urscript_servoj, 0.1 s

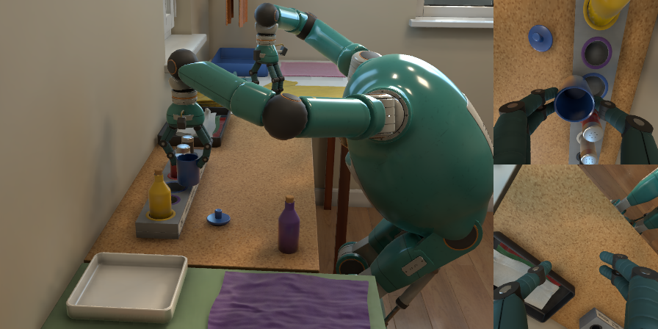R joints 127 81 -63 121 116 -102 -65, 412 -195 157, 0 0 -100, -75 66 0, 71, tips 0 -45 146, 12 43 147, -12 43 147. L joints 116 85 -65 93 -78 102 41, 539 336 116, -1 0 -100, 100 7 -1, 47, tips 0 32 145, 12 -33 146, -12 -32 146. Torso joints 319. Base. Camera 189 1698 663, 14 -92 -37, -99 -15 0
servoj([2.2246, 1.4067, -1.1054, 2.1147, 2.0193, -1.7795, -1.1374]) # right
rq_move(111) # right
set_thumb([0.000, -0.045, 0.146]) # right
set_index([0.012, 0.043, 0.147]) # right
set_middle([-0.012, 0.043, 0.147]) # right
servoj([2.0184, 1.4804, -1.1415, 1.6209, -1.3640, 1.7798, 0.7208]) # left
rq_move(159) # left
set_thumb([0.000, 0.032, 0.145]) # left
set_index([0.012, -0.033, 0.146]) # left
set_middle([-0.012, -0.032, 0.146]) # left
set_torso([0.319])
set_base([0.000, 0.000, 0.0000])

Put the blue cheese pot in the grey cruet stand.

set_middle([-0.012, 0.044, 0.147]) # right
servoj([2.0206, 1.4092, -1.1505, 1.5106, -1.4066, 1.7784, 0.6732]) # left
rq_move(188) # left
set_thumb([0.000, 0.012, 0.139]) # left
set_index([0.012, -0.016, 0.143]) # left
set_middle([-0.012, -0.016, 0.143]) # left
